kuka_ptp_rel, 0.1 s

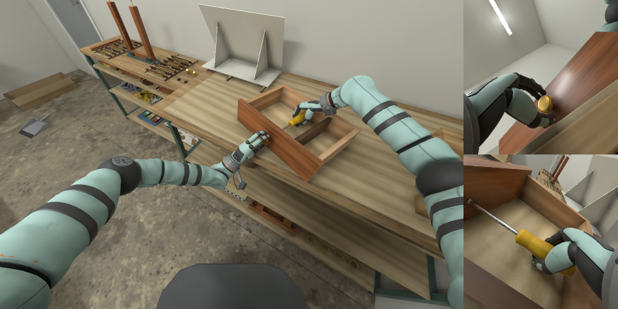R joints 63 54 -37 69 110 -76 8, 642 -255 39, -13 18 -97, 83 56 -1, 0, tips 12 35 102, 17 44 104, 4 41 103. L joints 74 23 -99 72 60 86 -44, 537 -109 60, 58 -82 0, 6 5 -100, 39, tips 12 -13 104, 20 -65 106, 5 -65 105. Torso joints 193. Base. Head 0 42. Camera 175 -2 464, 60 0 -80, 0 -100 0

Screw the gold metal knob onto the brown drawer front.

R: PTP_REL {A1 -0.01, A2 -0.05, A3 0.00, A4 -0.08, A5 0.00, A6 0.01, A7 -0.07}
L: PTP_REL {A1 -0.91, A2 -0.58, A3 0.84, A4 3.03, A5 6.68, A6 1.67, A7 2.89}
